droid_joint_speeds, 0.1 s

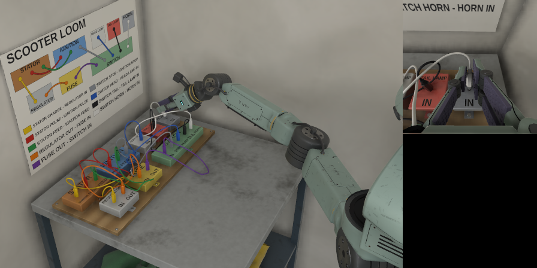R joints 47 89 -77 41 -81 44 -24, 1050 -274 78, 81 15 -56, 19 -98 1, 10. Torso joints 578. Base. Camera 67 708 892, 53 -64 -56, -77 -64 -1

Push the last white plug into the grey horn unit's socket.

[0.10, -0.01, -0.04, 0.17, -0.04, -0.02, 0.10, 1.00, 0.000, 0.000, 0.000, 0.00]
